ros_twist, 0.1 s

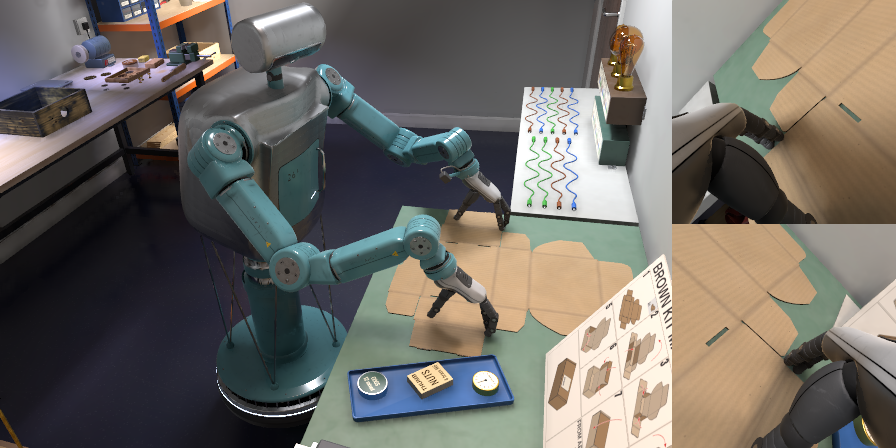R 654 -211 783, -14 -2 -99, 97 18 -14, 96, tips 15 -12 123, 21 106 124, 4 106 125. L 584 182 782, -13 -3 -99, -98 -17 14, 96, tips 15 12 123, 21 -106 124, 4 -108 125. Base. Camera 897 -1081 1582, -44 73 -52, 88 47 -8

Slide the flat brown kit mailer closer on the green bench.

right_twist: {linear: {x: -0.074, y: -0.011, z: 0.004}, angular: {x: 0.00, y: 0.00, z: 0.00}}
right_gripper: {position: 0.096}
right_thumb: {thumb_x: 0.000, thumb_y: 0.000, thumb_z: 0.000}
right_index: {index_x: 0.000, index_y: 0.000, index_z: 0.000}
right_middle: {middle_x: 0.000, middle_y: 0.000, middle_z: 0.000}
left_twist: {linear: {x: -0.075, y: -0.017, z: 0.000}, angular: {x: 0.00, y: 0.00, z: 0.00}}
left_gripper: {position: 0.096}
left_thumb: {thumb_x: 0.000, thumb_y: 0.000, thumb_z: 0.000}
left_index: {index_x: 0.000, index_y: 0.000, index_z: 0.000}
left_middle: {middle_x: 0.000, middle_y: 0.000, middle_z: 0.000}
cmd_vel: {linear: {x: 0.000, y: 0.000}, angular: {z: 0.00}}
